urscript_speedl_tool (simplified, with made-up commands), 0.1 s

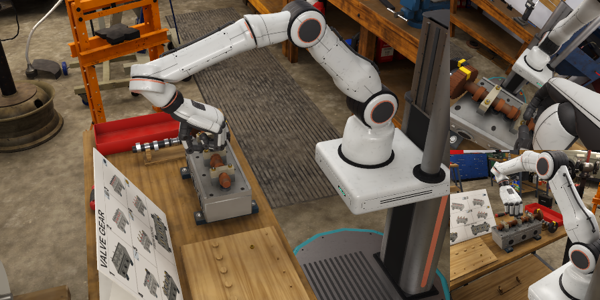R -95 807 1183, -1 100 1, 98 1 20, 2, tips 25 49 155, 25 84 157, 9 61 105, -14 57 94, -30 56 84. Base. Camera 958, -3 56 83, 100 5 0

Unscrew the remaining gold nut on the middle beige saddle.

speedl(in_tool([0.002, -0.005, 0.002, -0.01, 0.03, 1.85]), a=5)
rq_move(251)
set_thumb([0.000, 0.000, 0.000])
set_index([0.000, 0.000, 0.000])
set_middle([0.000, 0.000, 0.000])
set_ring([0.000, 0.000, 0.000])
set_little([0.000, 0.000, 0.000])
set_base([0.000, 0.000, 0.00])
